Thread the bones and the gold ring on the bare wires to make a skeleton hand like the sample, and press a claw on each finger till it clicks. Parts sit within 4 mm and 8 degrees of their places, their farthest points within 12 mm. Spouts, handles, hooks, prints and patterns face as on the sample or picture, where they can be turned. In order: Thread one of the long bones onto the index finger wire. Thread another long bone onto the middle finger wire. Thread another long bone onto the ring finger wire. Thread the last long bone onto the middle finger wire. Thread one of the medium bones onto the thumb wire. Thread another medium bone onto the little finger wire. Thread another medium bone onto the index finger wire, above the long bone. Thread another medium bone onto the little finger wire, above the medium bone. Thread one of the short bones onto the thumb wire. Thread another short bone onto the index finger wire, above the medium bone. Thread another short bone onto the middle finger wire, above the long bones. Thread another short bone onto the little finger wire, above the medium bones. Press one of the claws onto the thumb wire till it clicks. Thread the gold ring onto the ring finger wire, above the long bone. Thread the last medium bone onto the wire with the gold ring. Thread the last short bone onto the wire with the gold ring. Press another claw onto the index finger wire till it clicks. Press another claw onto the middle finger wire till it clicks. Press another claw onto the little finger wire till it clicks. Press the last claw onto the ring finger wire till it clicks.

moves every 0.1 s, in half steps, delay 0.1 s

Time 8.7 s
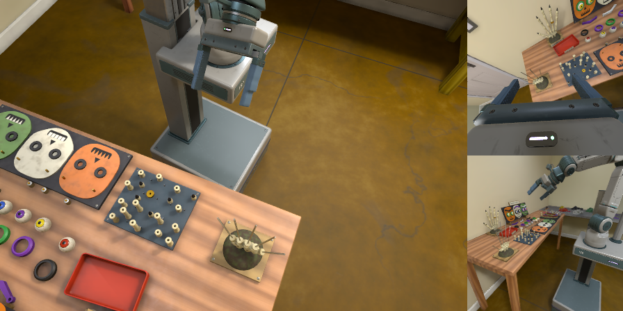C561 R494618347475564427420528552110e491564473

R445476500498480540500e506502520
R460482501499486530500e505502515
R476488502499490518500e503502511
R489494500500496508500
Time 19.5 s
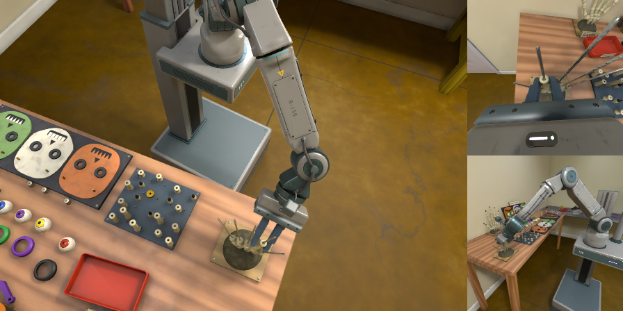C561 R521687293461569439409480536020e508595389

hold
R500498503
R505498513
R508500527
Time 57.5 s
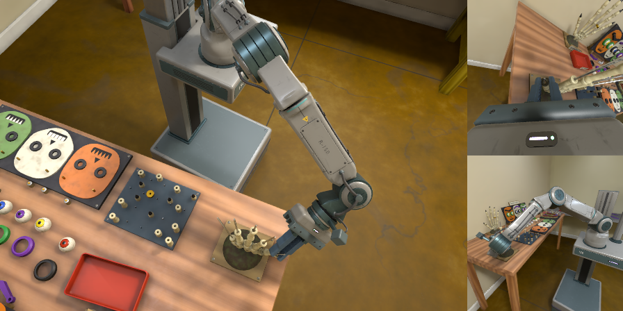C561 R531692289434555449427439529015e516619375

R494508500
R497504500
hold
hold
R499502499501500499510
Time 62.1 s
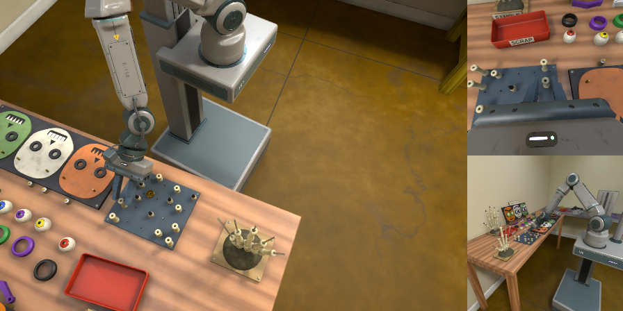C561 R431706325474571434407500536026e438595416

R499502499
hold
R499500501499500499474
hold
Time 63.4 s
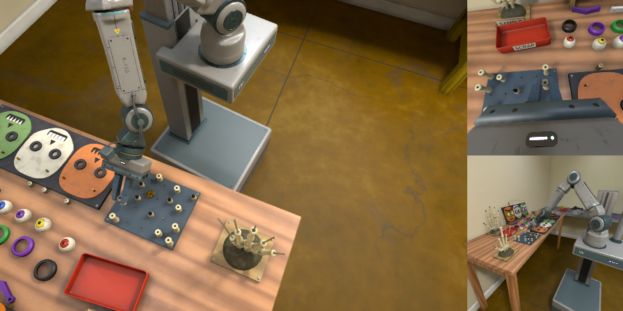C561 R432700324475570434407501536015e441592417

R573436484495500490500
R586442482495500487500
R590444481495500487500
R590444481495500487500
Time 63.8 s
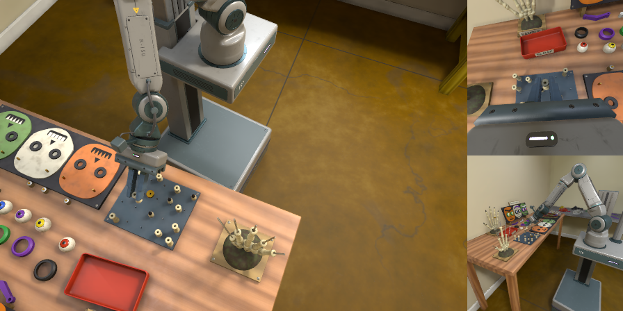C561 R447686321480570432407509536015e453582420

R590444481495500487500
R589444482495500487500
R589444482494500489500
R589444482494500489500
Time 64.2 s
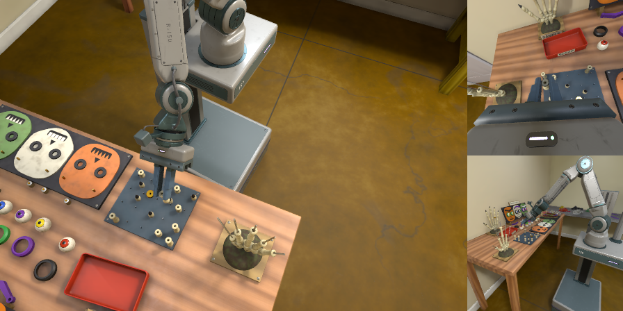C561 R466675317486569429408518536015e467575422

R590444481495500487500
R587446481495500487500e553484514
R583448482494500489500e540488516
R566456486495500490500e530492512
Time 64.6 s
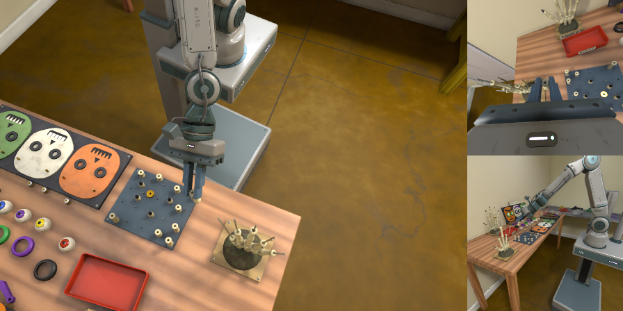C561 R485663314492568427411528535015e480570425

R555464489497500492500e521494509
R537476493
R521486495
R510494498499500499500
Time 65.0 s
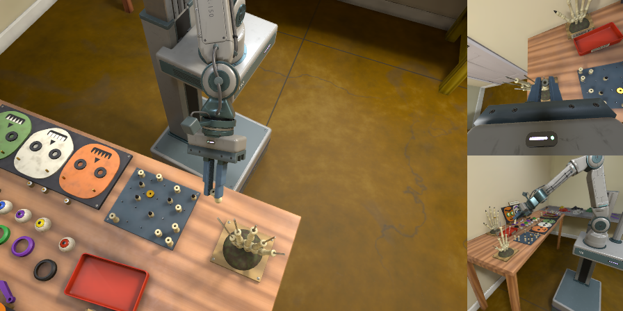C561 R495657312495566425412533535015e485569427

R504498498
hold
hold
hold
R495500490
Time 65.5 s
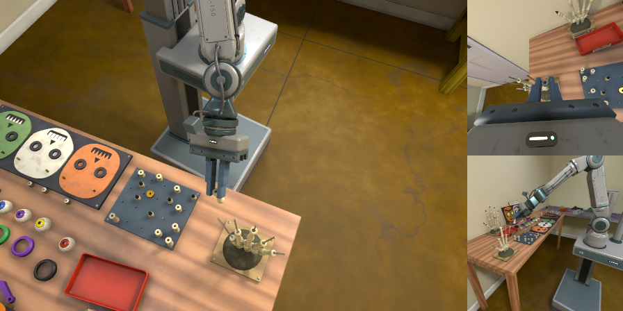C561 R496656312496566425412533534015e485569427

R492502479501500499500
R486504465
R486508459500502497500
R494512469
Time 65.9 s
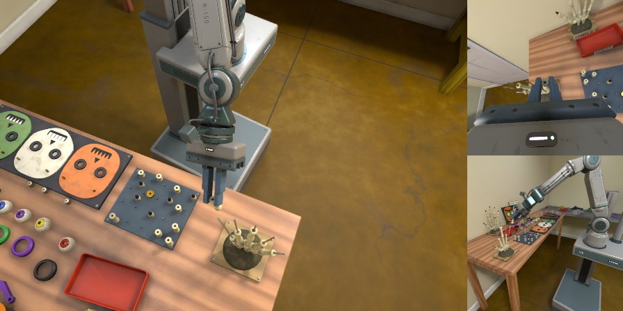C561 R494657306496567425412534535015e483570424

R501518484
R506520494
R507522496
R510530495
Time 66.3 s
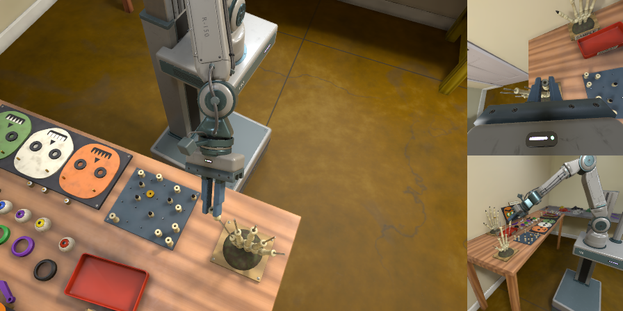C561 R494660303496566425413535535015e482573419

R515542495
R520560494
R524572489
R525576488
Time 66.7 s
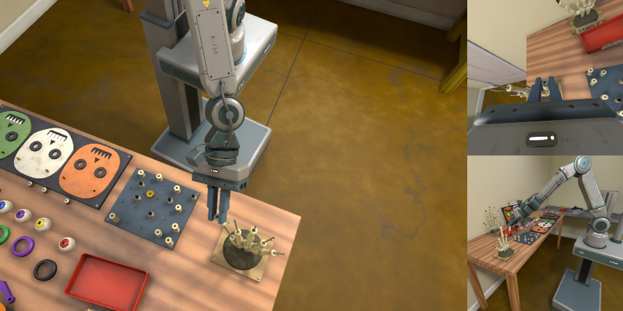C561 R497671302496566425413534535015e481576413

R525572491
R521558492e475540454
R517546494
R513532495
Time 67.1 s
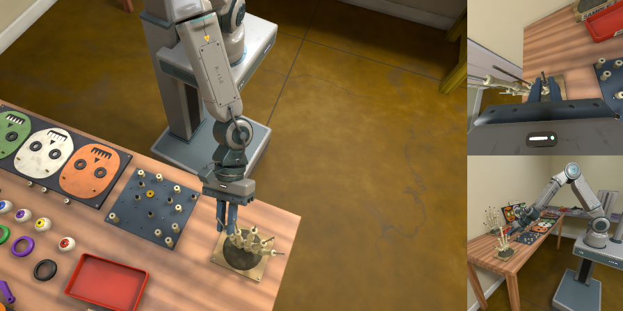C561 R502685300496566425413534535015e475585401

R508520497
R504508498
hold
hold
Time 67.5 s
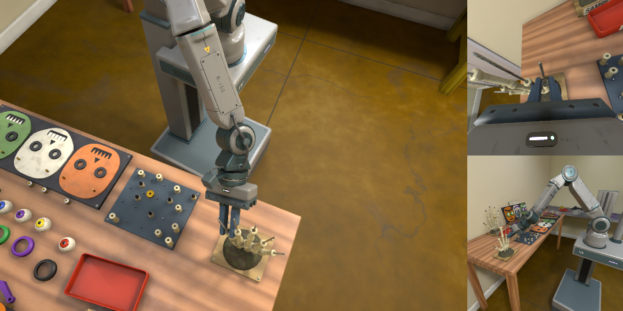C561 R503689300496566425413534535015e474588398

R503500500500500500510
R503500500500500500506
hold
hold
R506500506
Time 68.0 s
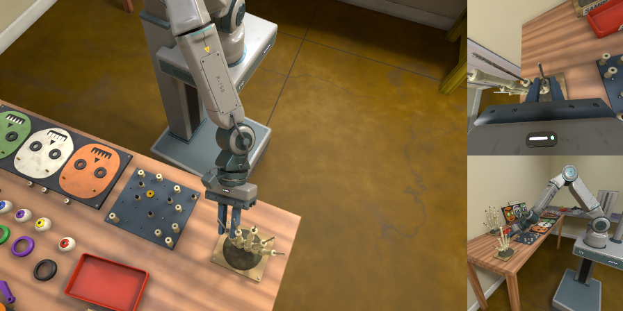C561 R503689300495566425413534536020e474588398

R512500514
R515500534
R514502555501498501500
R485506560503498508506
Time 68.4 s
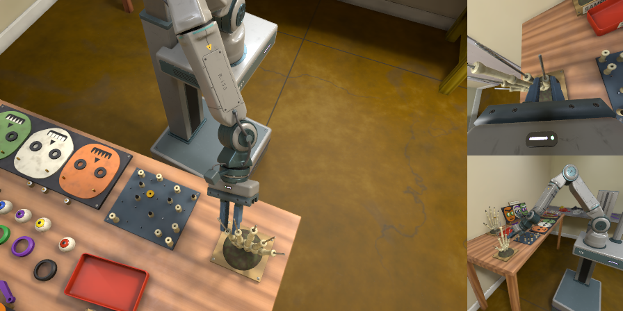C561 R505689303496566425413534536021e474587399

R442514547508500518500
R409518526511500524500
R396520517512500525500
R396520514511500527500e487500505
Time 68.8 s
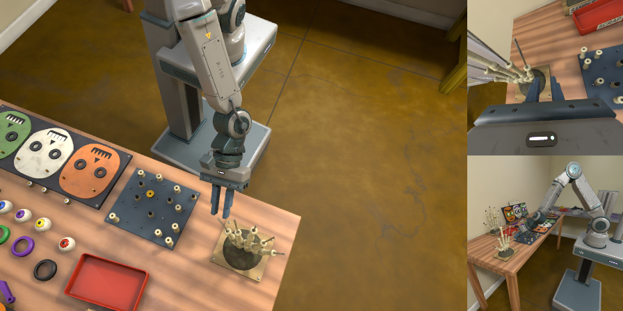C561 R495691312489569428410523536021e474583404

R401520511511500527500e486504500
R418526505510500521500
R442532497506498514500
R467534494503498508500
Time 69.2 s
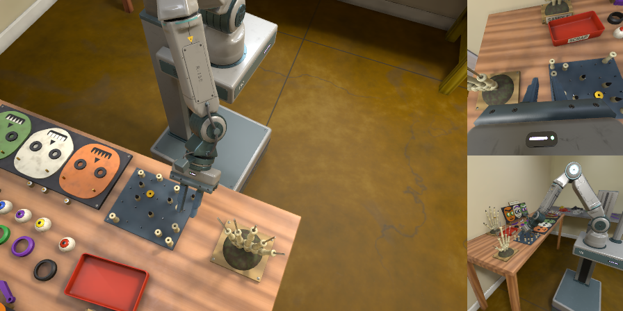C561 R475696314477571433407504537027e472584404

R483528495
R494514494
hold
R500500500
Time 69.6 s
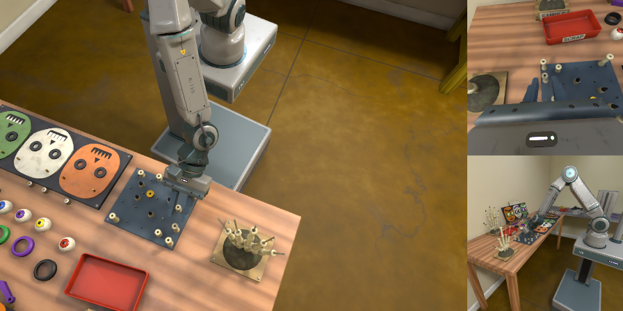C561 R470701313475571434407500536027e469588400

hold
hold
R498506493
R495512487
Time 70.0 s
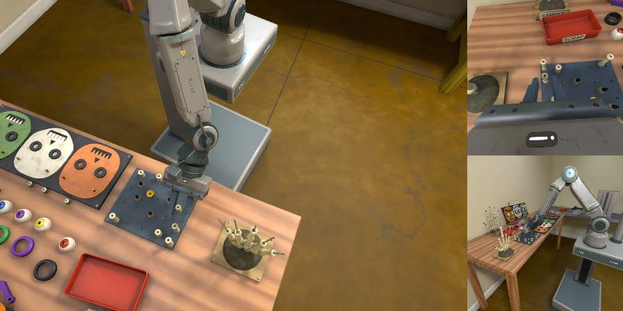C561 R470701313474571434407500536027e469588400

R492520479500502500500
R492522476
R494518480
R495512487
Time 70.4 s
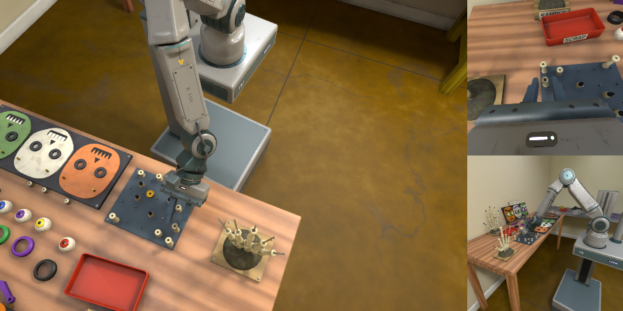C561 R469705309474571434407500537027e468592396

R497506494
hold
hold
R499500501499500499473
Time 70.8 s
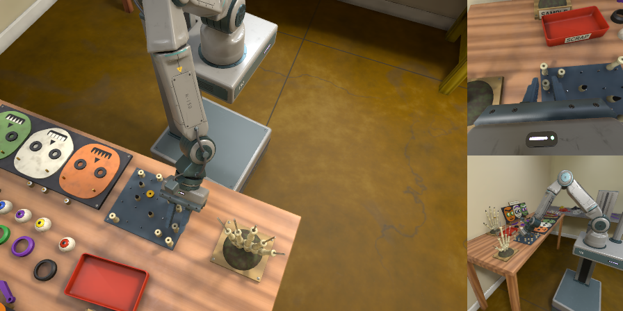C561 R468707307474571434407500537027e467594394

hold
R500500500500500500500
hold
hold
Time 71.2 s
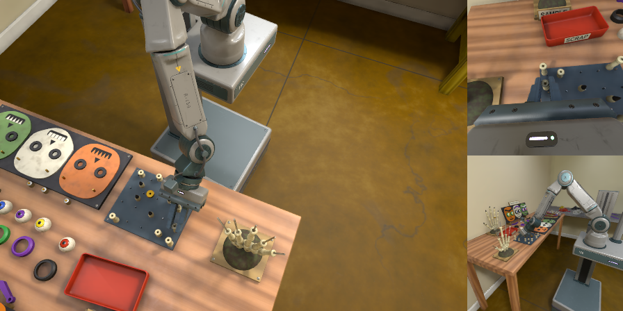C561 R468707307474570434407501537015e467594395

hold
R499488501
R501472501
R504444501
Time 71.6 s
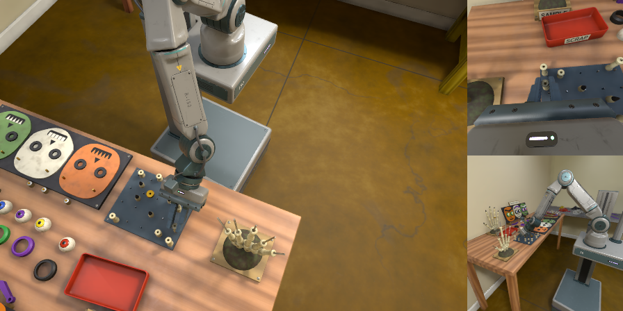C561 R468705307474570434407501537015e467593395

R509422503
R521406504500500503500
R537402508502500504500e561444555
R554408510503500506500
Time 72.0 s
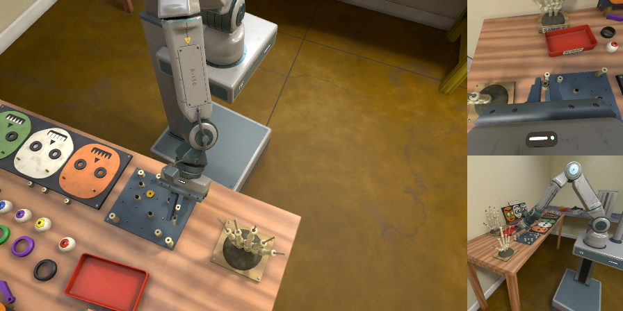C561 R471688308474570434407500537015e475584403

R567418514503500506500
R578430513503500506500
R584436516503500506500
R587440516503500506500
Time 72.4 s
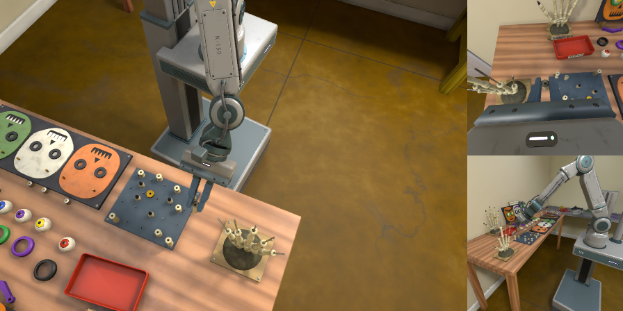C561 R486672311471570435407495536015e487575414

R590440516503500506500
R589442510502500507500
R589444505503500508500
R590448489503500508500e519506485
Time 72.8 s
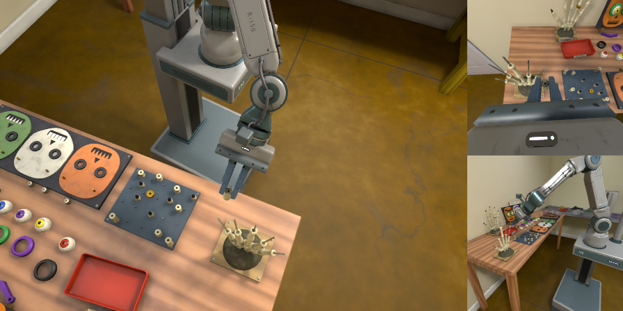C561 R504659314468570436407490536015e494571420

R590454472504500507500
R584464453503500508500
R578474441503500508500
R562484443502500507500
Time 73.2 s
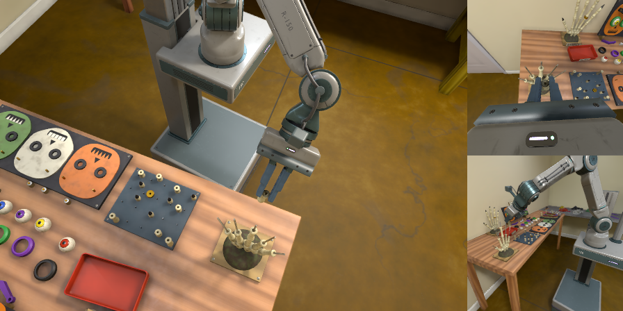C561 R523650308464570438408484536015e499574413

R545492449502500504500
R529494464500500503500
R518496478
R507498490
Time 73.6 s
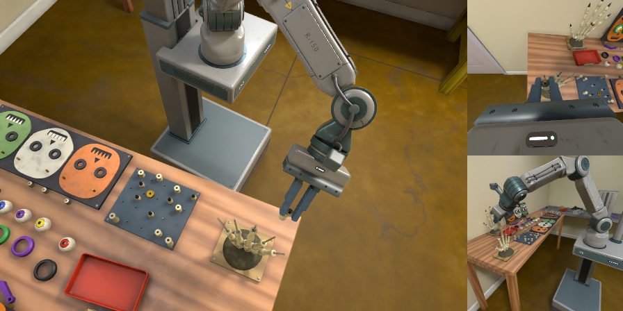C561 R532649299461569439409480536015e505582403

hold
R501500499
hold
R500500500
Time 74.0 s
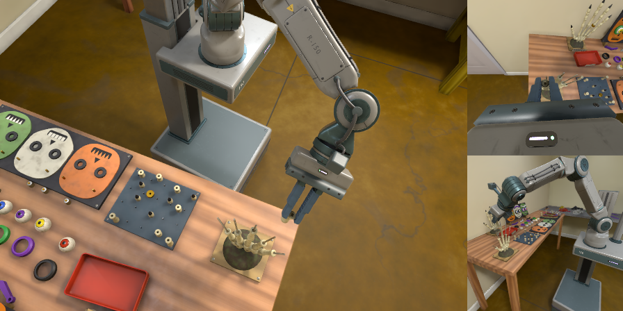C561 R532648298461569439409480536015e505583402

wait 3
R495500490
R490500479
R482502467500502500500
R479506461499502499500
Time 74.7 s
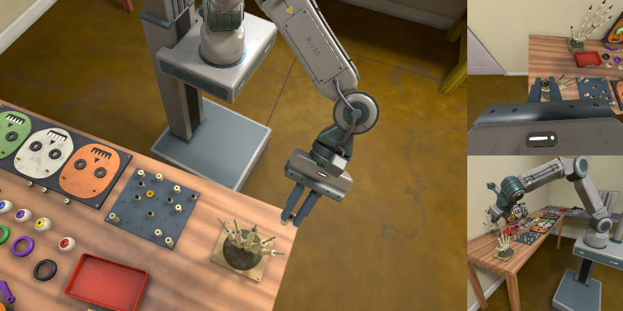C561 R531648296461569439409480536015e505584400

R484512471e491518478
R488520486
R493520499
R496522502
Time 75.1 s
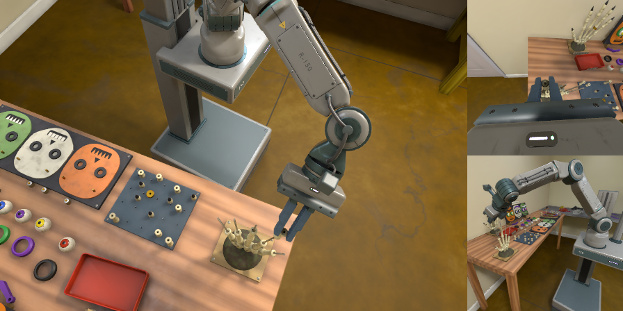C561 R528651290461569439409481537015e504587396

R496528502
R492540503
R490554505
R487564507
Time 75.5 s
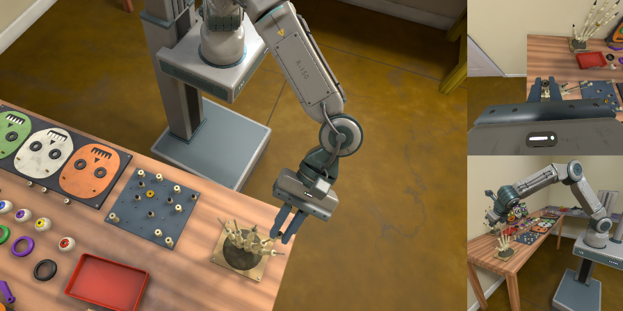C561 R527657290461569439409481537015e504588395

R489560506
R490548505
R494532503
R496520502
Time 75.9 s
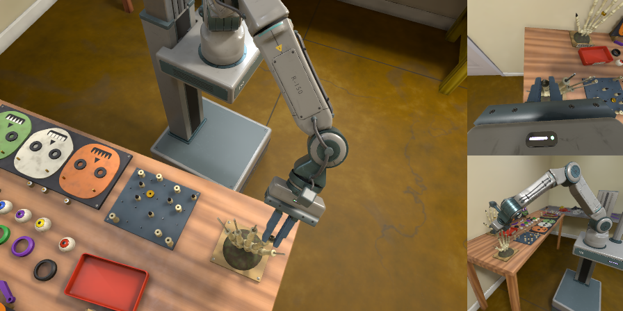C561 R524669291461569439409481537015e504590393

R499508501
R499502501
hold
hold
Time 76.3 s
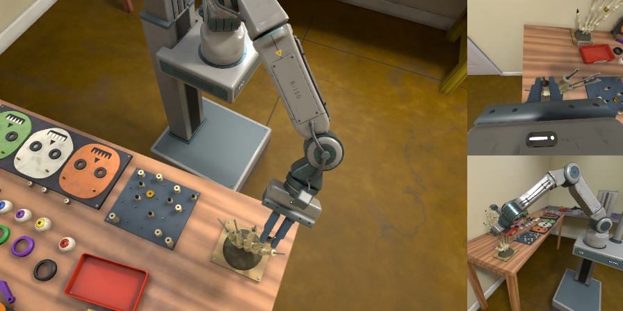C561 R524672291461569439409481537015e504591393

R500500500500500500510
R500500500500500500506
hold
hold
R503500506
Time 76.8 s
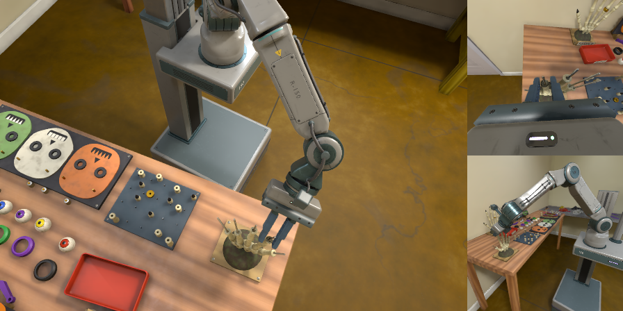C561 R524672291461569439409481537021e504591393

R506500517e497494506
R511500538e498482517
R510500562e499468533
R489506572499500499505e493460543
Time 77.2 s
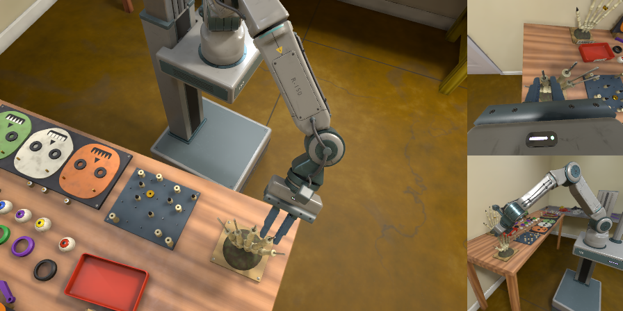C561 R525672295461569439409481537021e504589394

R448512564498500496500e476460546
R412518552500500494500e464462546
R402518545500500494500e462468543
R405518545497500494500e464472541
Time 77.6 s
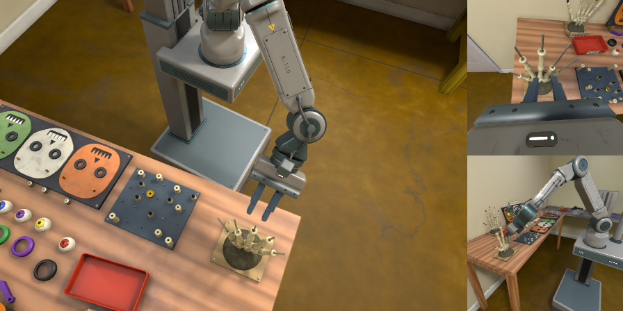C561 R516674308463569438408484537026e500581403

R404520544497500494500e467476538
R399520539500500494500e466480533
R400518535500500494500
R399518528497500494500
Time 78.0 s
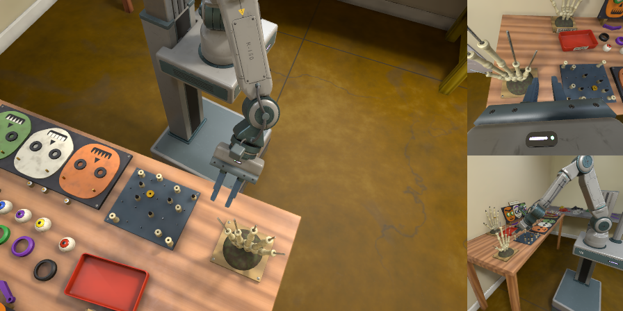C561 R495678317466570437408488537026e493576411

R397520524497500494500
R396518520500500494500
R396518514500500494500
R394518510497500494500
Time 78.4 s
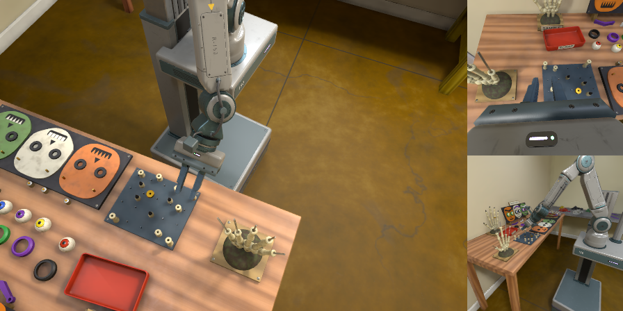C561 R473682322469570436407492537026e485574415

R393520506497500494500
R394518504498500496500e420518506
R395518503498500496500e414522509
R400524498497498494500
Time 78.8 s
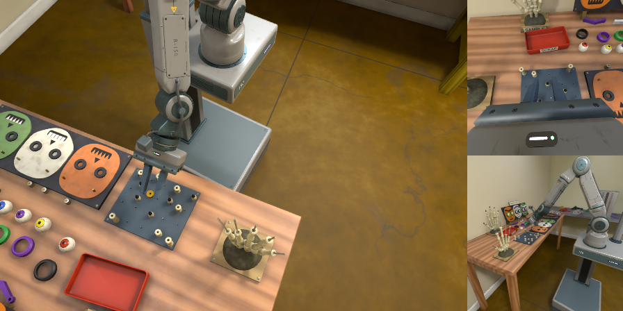C561 R451686323471571435407496537026e471577416

R406536494e401542503
R426548488497500497500e401552500
R453552483e419556489
R475546482
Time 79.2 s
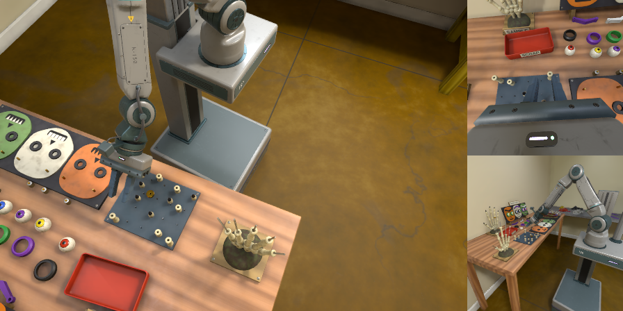C561 R432694322474571434407499536026e451585416

R490532488500500500500
R497518494
R501508499
hold
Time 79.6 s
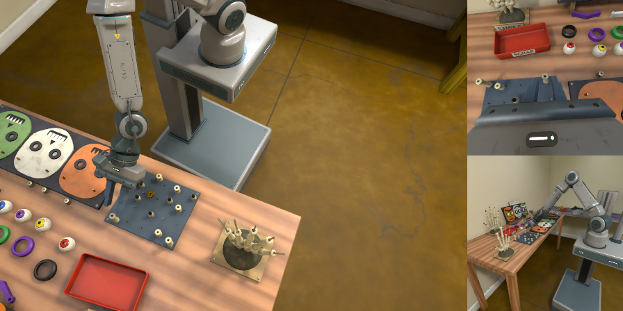C561 R428701319474571434407500537026e444592413

hold
hold
R497506494
R495512487
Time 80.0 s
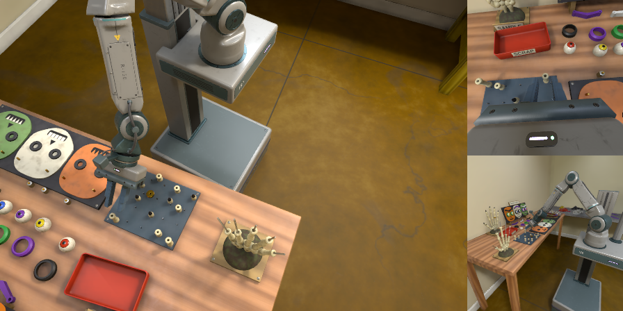C561 R429701319474570434407500537026e444592413

R494520480
R492522479
R492520482
R495514487
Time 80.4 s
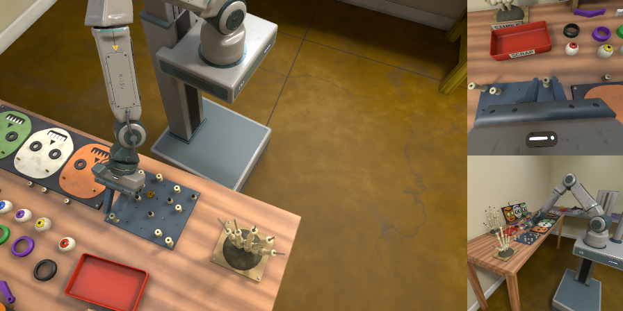C561 R427705315474571434407500537026e442596410

hold
hold
R500500500
R500500500500500500474
hold
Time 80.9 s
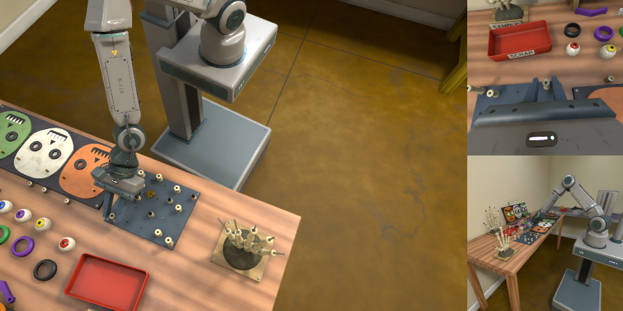C561 R427706313474570434407500537026e442598408

hold
hold
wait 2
R500488500
R503474500
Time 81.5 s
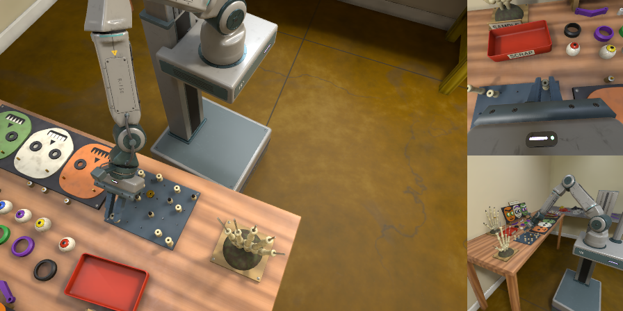C561 R427706314474571434407500537015e442598408

R511450500499500499500
R525432499497500497500
R554428499497500492500
R579436498497500489500
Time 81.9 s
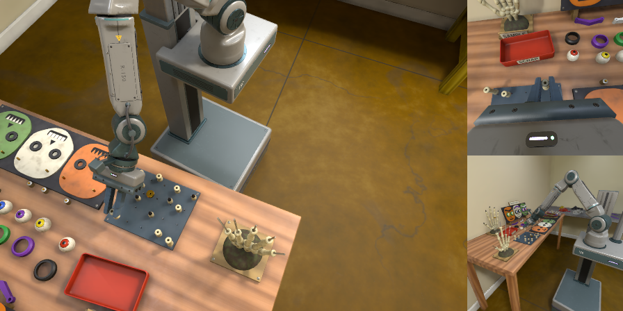C561 R429697314475570433407501537015e447591411

R592442496497500489500
R595444496494500489500
R595444496494500489500
R593446498495500487500
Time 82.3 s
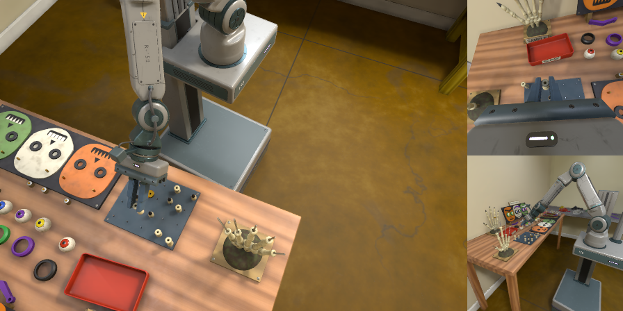C561 R450683313481570431408511536015e460581415

R593444495495500487500
R593444498495500487500
R593444498495500487500
R593446498495500487500
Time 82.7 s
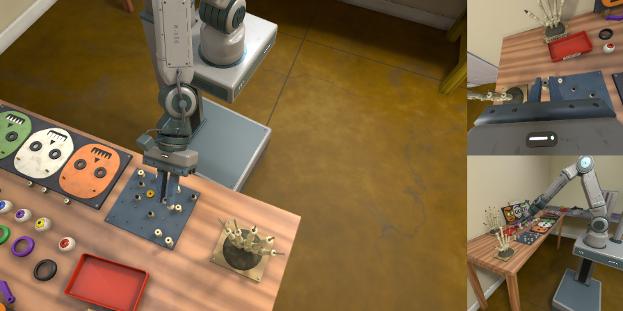C561 R469671313488569428409521536015e473574420

R592448496495500490500
R586448496495500490500
R575454497495498490500
R558464497497500492500
